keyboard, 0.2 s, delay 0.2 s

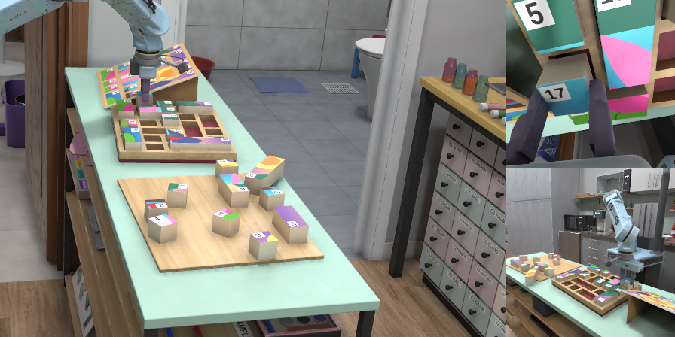R -210 692 2073, 0 100 0, 21 0 -98, 38. Base. Camera 763, 4 39 92, 100 -10 0

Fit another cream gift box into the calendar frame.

> f2 x6
